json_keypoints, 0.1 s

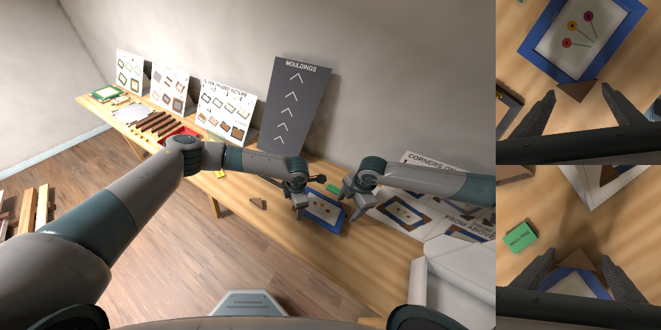R 483 -420 45, 2 -13 -99, -99 -15 0, 87. L 488 -204 46, 3 -19 -98, -99 -15 0, 87. Base. Head 0 48. Camera 135 -3 712, 67 0 -75, 0 -100 0
{"right": {"points": [480.9, -405.0, 164.3, 536.5, -412.0, 45.4, 430.2, -428.3, 45.2]}, "left": {"points": [484.7, -180.7, 163.8, 435.3, -211.8, 46.0, 541.5, -195.2, 46.2]}, "base": [0.0, 0.0, 0.000], "head": [0.001, 0.839]}

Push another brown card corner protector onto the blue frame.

{"right": {"points": [481.8, -411.1, 164.9, 537.3, -416.9, 45.9, 431.1, -433.2, 45.7]}, "left": {"points": [484.4, -176.8, 163.7, 434.9, -208.0, 45.9, 541.1, -191.4, 46.0]}, "base": [0.0, 0.1, 0.000]}
